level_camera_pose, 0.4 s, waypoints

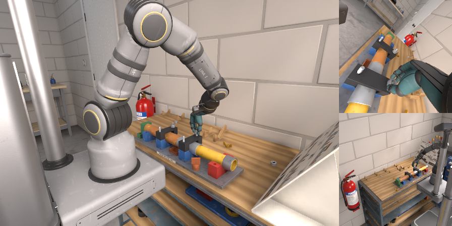R 102 283 689, -1 100 1, -37 -1 93, 14, tips 13 26 104, 18 53 105, 3 52 105. Base. Camera 411, -1 28 96, 100 4 0
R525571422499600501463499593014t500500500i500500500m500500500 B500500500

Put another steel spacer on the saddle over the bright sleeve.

R525573422500600501463499593001t501510497i499494498m500497499
